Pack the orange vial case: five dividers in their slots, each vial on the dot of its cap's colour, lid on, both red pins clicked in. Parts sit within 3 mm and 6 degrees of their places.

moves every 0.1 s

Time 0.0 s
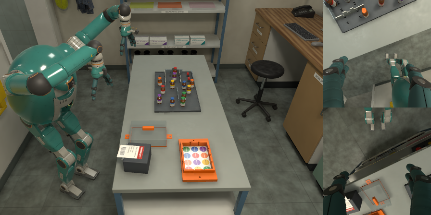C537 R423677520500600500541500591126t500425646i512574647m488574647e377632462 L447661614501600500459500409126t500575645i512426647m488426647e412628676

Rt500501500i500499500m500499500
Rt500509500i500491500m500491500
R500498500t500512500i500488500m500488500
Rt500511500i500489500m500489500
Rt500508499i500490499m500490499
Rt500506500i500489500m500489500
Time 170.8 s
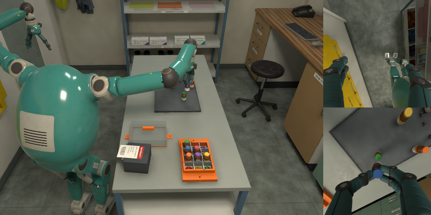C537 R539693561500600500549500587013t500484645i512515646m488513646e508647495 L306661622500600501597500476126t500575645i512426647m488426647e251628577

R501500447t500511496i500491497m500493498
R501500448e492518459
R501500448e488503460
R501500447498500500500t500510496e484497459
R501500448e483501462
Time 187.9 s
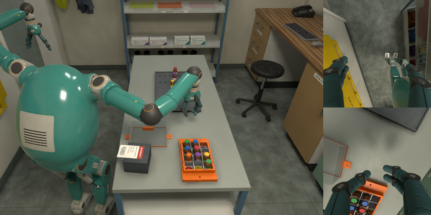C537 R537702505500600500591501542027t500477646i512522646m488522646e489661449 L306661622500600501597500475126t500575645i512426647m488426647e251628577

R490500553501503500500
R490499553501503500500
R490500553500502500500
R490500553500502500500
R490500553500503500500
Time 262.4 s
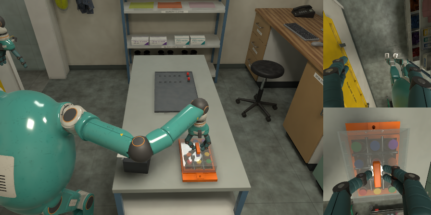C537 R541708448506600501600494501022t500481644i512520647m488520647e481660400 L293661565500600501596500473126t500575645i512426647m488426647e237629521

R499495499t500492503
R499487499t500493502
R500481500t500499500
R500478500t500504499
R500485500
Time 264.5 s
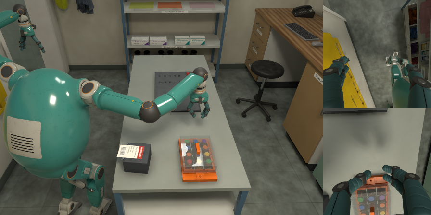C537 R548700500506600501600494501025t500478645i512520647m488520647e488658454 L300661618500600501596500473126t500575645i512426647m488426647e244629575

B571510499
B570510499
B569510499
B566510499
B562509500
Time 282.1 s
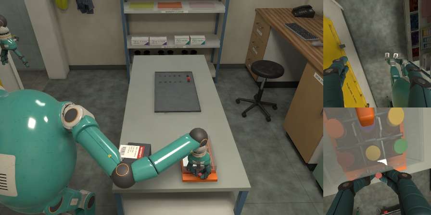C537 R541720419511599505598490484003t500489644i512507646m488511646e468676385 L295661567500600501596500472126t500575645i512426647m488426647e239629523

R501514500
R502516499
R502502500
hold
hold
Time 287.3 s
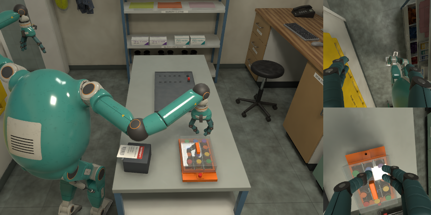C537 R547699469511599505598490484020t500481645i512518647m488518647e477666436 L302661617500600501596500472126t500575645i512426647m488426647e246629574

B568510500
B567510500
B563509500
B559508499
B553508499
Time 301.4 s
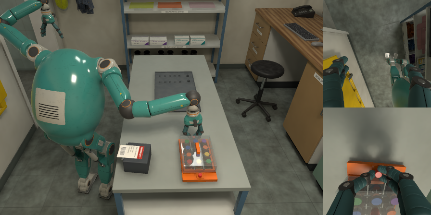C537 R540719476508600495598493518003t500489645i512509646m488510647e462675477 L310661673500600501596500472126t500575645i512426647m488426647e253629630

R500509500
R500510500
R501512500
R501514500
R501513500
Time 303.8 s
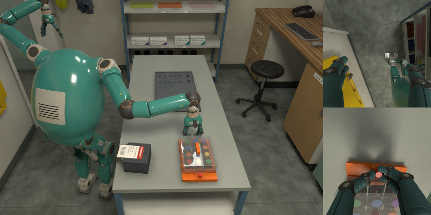C537 R540720476508600495598493518004t500489645i512510646m488511648e462676477 L310661673500600501596500472126t500575645i512426647m488426647e253629630

Rt500497500i500502500m500502500
Rt500496500i500503500m500503500
Rt500494500i500506500m500508500
Rt500495500i500508500m500507499
R500501500m500507499
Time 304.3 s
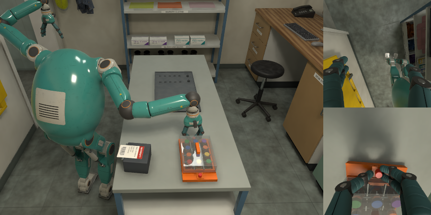C537 R540721476508600495598493518014t500483645i512514646m488516647e462676477 L310661673500600501596500472126t500575645i512426647m488426647e253629630

Ri500503500
Ri500501501m500500499
Ri500501501m500498500
hold
Rt500500501
Ri500502501
R500497500
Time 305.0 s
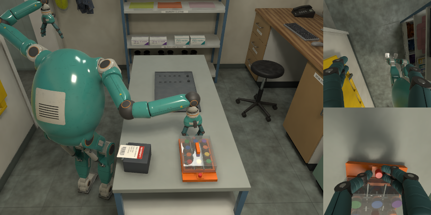C537 R540721476508600495598493518020t500481646i512518646m488518646e462676477 L310661673500600501596500472126t500575645i512426647m488426647e253629630

R500490500
R501480501i500500501
R500468500i500499500
R500459500
R500454500
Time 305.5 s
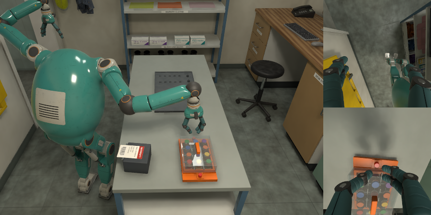C537 R540705476508600495598493518020t500481646i512519647m488518646e463669477 L310661673500600501596500472126t500575645i512426647m488426647e253629630

R496454503500500501500
R489457508501500502500
R480465514502500504500
R471479520503500505500
R468491522503500505500
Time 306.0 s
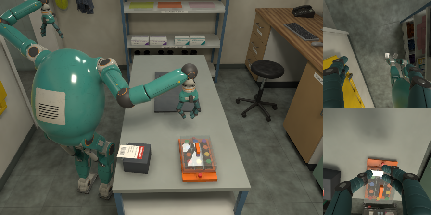C537 R530688483503600498598498518020t500481646i512518647m488518646e461659476 L310661673500600501596500472126t500575645i512426647m488426647e253629630

R473497518503500504500
R482500512
R492501506
hold
hold
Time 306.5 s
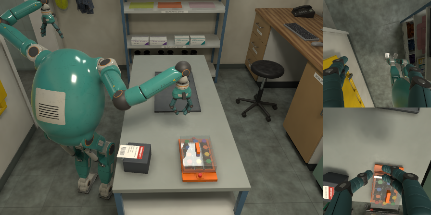C537 R524687487500600500598500518020t500481646i512518647m488518646e457660474 L310661673500600501596500472126t500575645i512426647m488426647e253629630

hold
hold
hold
hold
hold
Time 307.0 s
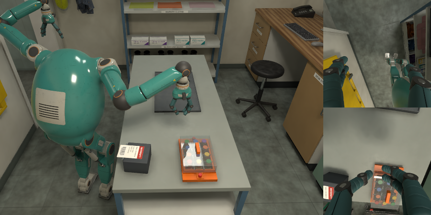C537 R524687487500600500598500518020t500481646i512518647m488518646e457660474 L310661673500600501596500472126t500575645i512426647m488426647e253629630

done
